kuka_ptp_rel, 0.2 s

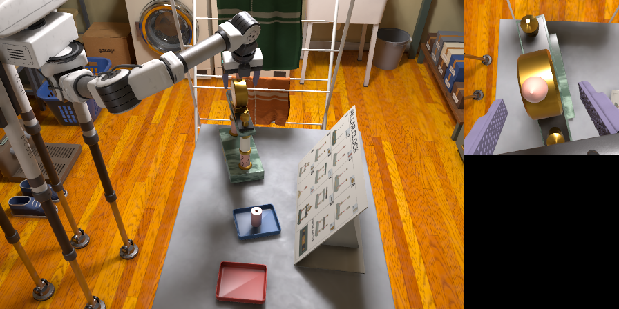R joints 37 109 -81 86 -54 91 -63, 739 152 322, -15 31 -94, 89 45 0, 80. Torso joints 657. Camera 1057 -924 1005, -23 72 -66, 96 29 -2

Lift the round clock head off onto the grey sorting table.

PTP_REL {A1 -0.15, A2 -1.15, A3 -1.24, A4 1.98, A5 -1.21, A6 -1.95, A7 1.13}
GRIP(67.5)
